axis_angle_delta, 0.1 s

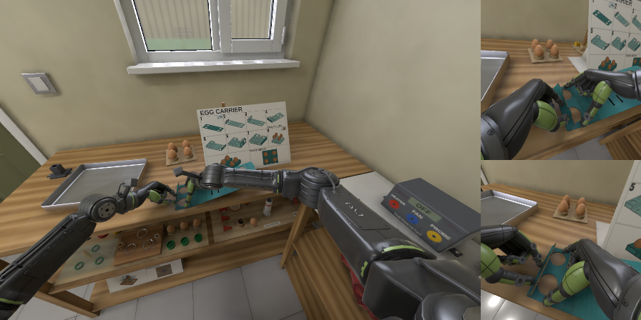R 587 63 11, 2 51 -86, 100 -3 1, 72, tips 17 -13 123, 16 104 124, 6 43 74, -10 41 65, -21 39 59. L 563 111 28, -2 -70 -71, -100 3 0, 9, tips 15 -29 124, 15 -64 125, 6 -44 74, -10 -40 66, -21 -39 60. Base. Camera 104 -22 518, 76 -22 -61, -28 -96 0

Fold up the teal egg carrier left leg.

right position: -0.3 0.0 -1.2; rotation: -0.60 0.79 -0.15 0.9; gripper: 7.0; thumb: -0.3 0.2 0.0; index: -0.3 0.3 -0.2; middle: 0.0 0.0 0.0; ring: 0.0 0.0 0.0; little: 0.0 0.0 0.0
left position: -0.1 -1.8 -1.0; rotation: -0.61 0.15 -0.78 0.4; gripper: 1.0; thumb: 0.0 0.0 0.0; index: 0.0 0.0 0.0; middle: 0.0 0.0 0.0; little: 0.0 0.0 0.0
base: 0.0 0.0 0.0
